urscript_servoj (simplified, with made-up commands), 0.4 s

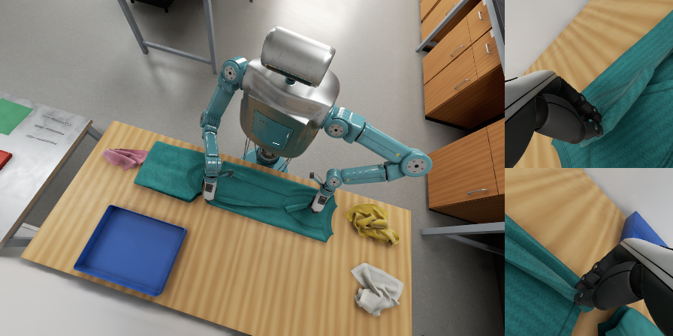R joints 30 18 -39 99 12 -74 28, 507 -102 847, 0 0 -100, 97 24 0, 0, tips 15 38 126, 22 52 126, 4 50 127. L joints 20 95 -64 143 9 -56 98, 291 362 888, -5 -1 -100, -97 -24 5, 0, tips 15 -39 125, 23 -51 126, 4 -49 125. Torso joints 344. Base. Camera 645 131 1887, -35 -12 -93, -51 86 7
right: servoj([0.5205, 0.3065, -0.6783, 1.7350, 0.2149, -1.2846, 0.4913])
right: rq_move(255)
right: set_thumb([0.015, 0.038, 0.126])
right: set_index([0.022, 0.052, 0.126])
right: set_middle([0.004, 0.050, 0.127])
left: servoj([0.3519, 1.6653, -1.1103, 2.5019, 0.1640, -0.9828, 1.7093])
left: rq_move(255)
left: set_thumb([0.015, -0.039, 0.125])
left: set_index([0.023, -0.051, 0.126])
left: set_middle([0.004, -0.049, 0.125])
set_torso([0.344])
set_base([0.000, 0.000, 0.0000])

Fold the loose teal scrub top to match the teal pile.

right: servoj([0.4790, 0.3207, -0.6834, 1.7449, 0.1957, -1.2524, 0.5010])
right: set_thumb([0.016, 0.054, 0.121])
right: set_index([0.021, 0.043, 0.123])
right: set_middle([0.005, 0.043, 0.123])
left: servoj([0.2466, 1.5925, -1.2325, 2.4803, -0.0878, -1.0250, 1.8401])
left: set_thumb([0.016, -0.053, 0.120])
left: set_index([0.021, -0.041, 0.122])
left: set_middle([0.004, -0.046, 0.123])
set_base([0.000, 0.000, -0.0002])
